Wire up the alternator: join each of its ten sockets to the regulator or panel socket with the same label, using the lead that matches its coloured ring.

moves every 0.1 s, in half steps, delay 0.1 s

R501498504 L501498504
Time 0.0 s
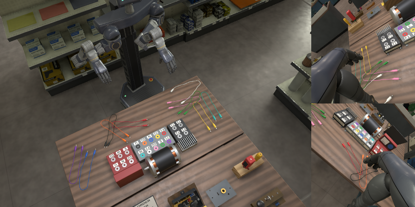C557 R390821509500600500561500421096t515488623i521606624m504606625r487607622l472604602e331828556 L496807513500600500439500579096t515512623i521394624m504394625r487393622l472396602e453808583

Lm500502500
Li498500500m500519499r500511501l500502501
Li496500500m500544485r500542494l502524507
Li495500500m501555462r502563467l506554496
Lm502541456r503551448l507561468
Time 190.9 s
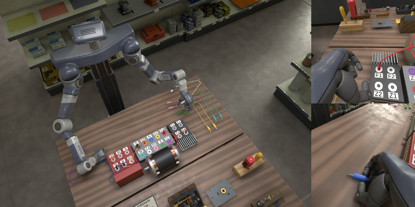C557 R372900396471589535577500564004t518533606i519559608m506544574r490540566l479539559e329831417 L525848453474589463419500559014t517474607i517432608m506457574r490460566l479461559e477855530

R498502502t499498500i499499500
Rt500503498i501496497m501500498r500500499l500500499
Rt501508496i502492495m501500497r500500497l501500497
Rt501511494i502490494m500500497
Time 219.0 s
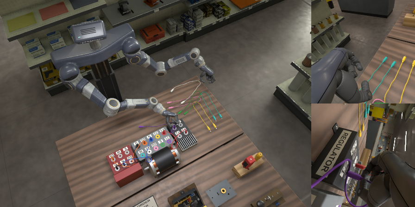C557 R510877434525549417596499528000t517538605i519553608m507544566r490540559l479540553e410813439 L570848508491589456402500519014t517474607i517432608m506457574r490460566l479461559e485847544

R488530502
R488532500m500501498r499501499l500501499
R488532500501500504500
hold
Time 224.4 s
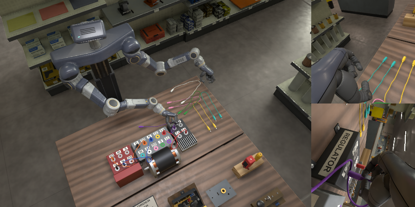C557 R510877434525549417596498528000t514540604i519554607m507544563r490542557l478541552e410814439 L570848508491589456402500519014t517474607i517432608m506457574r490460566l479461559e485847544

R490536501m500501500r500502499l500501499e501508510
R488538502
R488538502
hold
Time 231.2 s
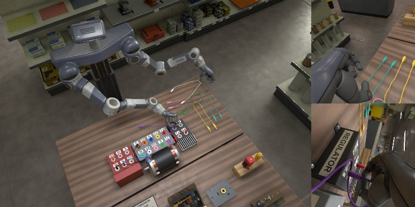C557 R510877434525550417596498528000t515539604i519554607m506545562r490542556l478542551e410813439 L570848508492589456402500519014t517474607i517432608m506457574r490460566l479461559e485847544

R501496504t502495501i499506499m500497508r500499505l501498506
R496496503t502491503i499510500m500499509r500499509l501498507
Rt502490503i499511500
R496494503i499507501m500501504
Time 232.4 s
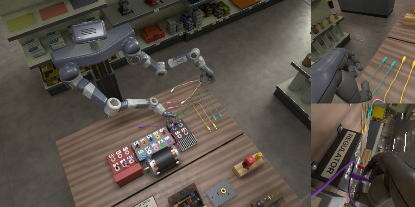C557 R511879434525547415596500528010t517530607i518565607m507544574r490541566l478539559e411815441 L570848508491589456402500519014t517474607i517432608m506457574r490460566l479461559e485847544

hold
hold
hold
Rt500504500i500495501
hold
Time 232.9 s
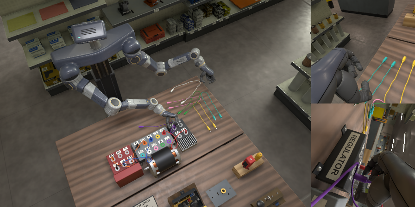C557 R510880434525546415596500528010t517530607i518564607m507544574r490541566l479539559e411816442 L570848508491589456402500519014t517474607i517432608m506457574r490460566l479461559e485847544

Rt500504500i501495500
Ri501494500
Rt500497500i501494500
Rt500501498i500497498
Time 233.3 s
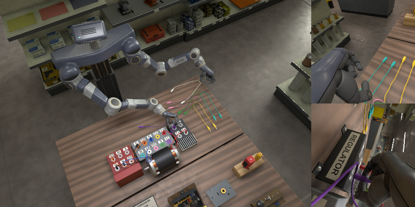C557 R510880434525546415596500528003t517533607i518558609m507544574r490541566l479539559e411816442 L570848508491589456402500519014t517474607i517432608m506457574r490460566l479461559e485847544

Rt501510494i502491493m500500498r500500497l500500498
R496500501t502519490i503485489m500500497l501500497
Rt502516491m500500497r500500497
Rt502517492i503484491m500500497r500500497l501501497
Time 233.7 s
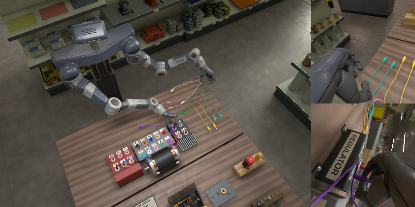C557 R511880434525545414596500528001t518535605i519557607m507544571r490540564l479539557e411816442 L570848508491589456402500519014t517474607i517432608m506457574r490460566l479461559e485847544

Rt502517491i503483490m500500497r500500497
Rt502518490i503482488m500500497r500500497l500500498
Rm500500497r500500497l500500498
Rm500500497l500500498
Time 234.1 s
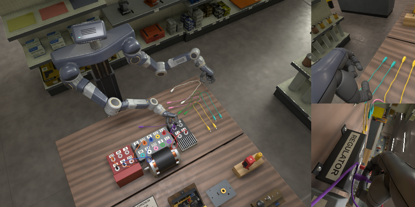C557 R510880434525546415596500528000t518535605i519557608m507544568r490540560l479540554e411816442 L570848508491589456402500519014t517474607i517432608m506457574r490460566l479461559e485847544

Ri504481487m500500497r500501497l500501498
hold
R496498501m500501498l500501499
R496494501m500501498r499501499l500501499
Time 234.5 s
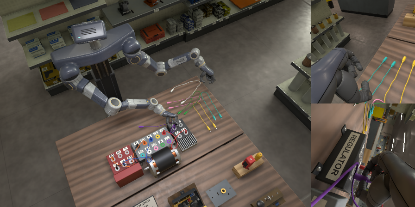C557 R510880434525546415596500528000t518535605i519557608m507544565r490541557l478541552e411816442 L570848508491589456402500519014t517474607i517432608m506457574r490460566l479461559e485847544

R496488501
R496484501
R498478500r500501499e503484495
R496472501
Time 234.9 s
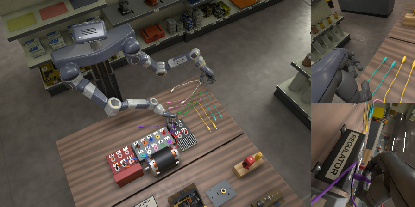C557 R511879434525546415596500528001t518535606i519556608m507545563r490542557l478542551e411814441 L570849507491589456402500519014t517474607i517432608m506457574r490460566l479461559e485847544

R494478503
R496480501500500500500
R498482500
R498484500
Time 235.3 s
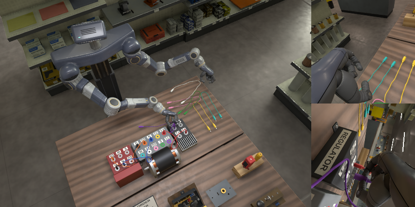C557 R510874434525545415596500528001t518535606i519556608m507545563r490543556l478542551e410812439 L570848508491589456402500519014t517474607i517432608m506457574r490460566l479461559e485847544

R498488500
hold
hold
hold
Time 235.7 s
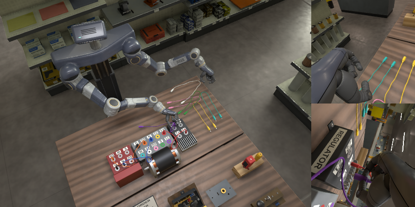C557 R510872434525545415596500528001t518535606i519556608m507545563r490543556l478542551e410811438 L570848508491589456402500519014t517474607i517432608m506457574r490460566l479461559e485847544

hold
R492476501t503516491i504483489
R486448504t502514492i503485490
R476418501t502513493i503486491e491450463
R466400501e484442456
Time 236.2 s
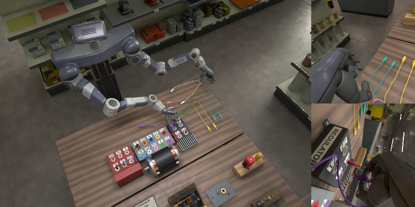C557 R509865435525545415596500528001t518535606i519556608m507545563r490543556l478542551e409805433 L570848508491589456402500519014t517474607i517432608m506457574r490460566l479461559e485847544

R451398493t501512494i502487492e470442448
R443416486e464450448
R460478487i502488492e478486473
R489540495e501522504
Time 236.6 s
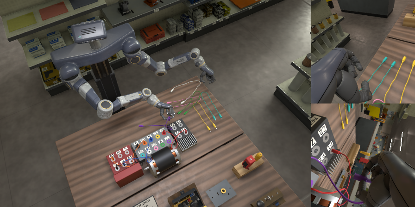C557 R499846433526545415596499529001t517535606i520556608m507545563r490543556l478542551e402796423 L570848508491589456402500519014t517474607i517432608m506457574r490460566l479461559e485847544

R525578505t502511495e521548533
R548588509e536554556
R548580509e535548560
R537566507e528542555
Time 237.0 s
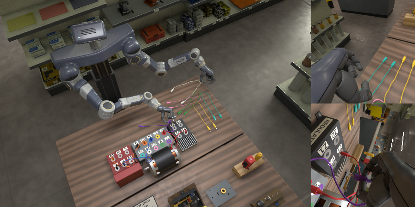C557 R506863433525545414596500528001t517534606i519556608m507545563r490543556l478542551e408806433 L570849508491589456402500519014t517474607i517432608m506457574r490460566l479461559e485847544

R521552505
R509538505
R500520502
hold
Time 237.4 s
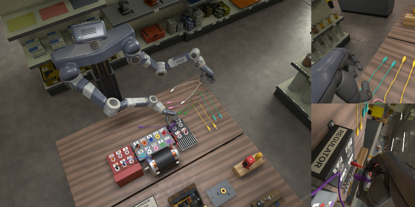C557 R510874434525545414596500528002t517534606i519556608m507545563r490543556l478542551e411812439 L570848508491589456402500519014t517474607i517432608m506457574r490460566l479461559e485847544

Rt503511495i502489493
hold
hold
hold
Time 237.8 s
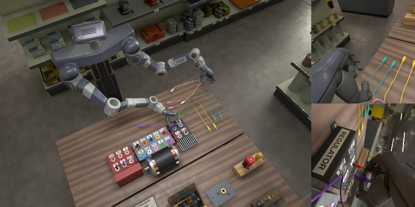C557 R510874434525545414596500528002t518534606i519556607m507545563r490543556l478542551e410812439 L570848508491589456402500519014t517474607i517432608m506457574r490460566l479461559e485847544

hold
R498496500
hold
hold
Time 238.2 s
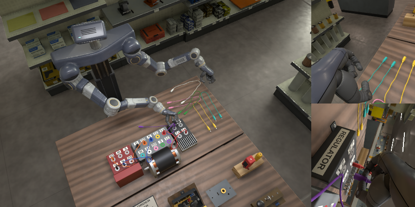C557 R510874434525545415596500528002t518534606i519556607m507545563r490543556l478542551e410812439 L570848508491589456402500519014t517474607i517432608m506457574r490460566l479461559e485847544

hold
R498504500502500502500
R500510500505500503500
R500514500506500503500
R496512499506500503500
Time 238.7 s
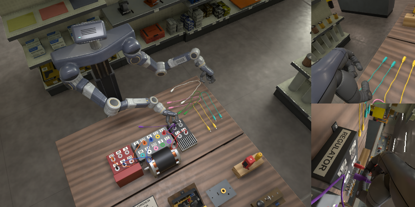C557 R511876434524548416596501528002t518534606i519556607m507545563r490543556l478542551e411813439 L570848508491589456402500519014t517474607i517432608m506457574r490460566l479461559e485847544

R487506496
R479502491
R476500489
R479498491
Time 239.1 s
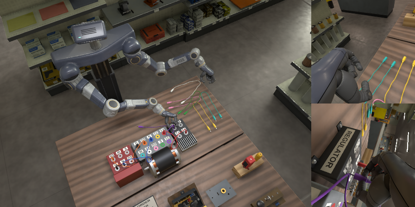C557 R508877432524550417596501528002t518534606i519556607m507545563r490543556l478542551e408813436 L570848508491589456402500519014t517474607i517432608m506457574r490460566l479461559e485847544

R492496497
R507494505
R516494510
R516494512e513494520
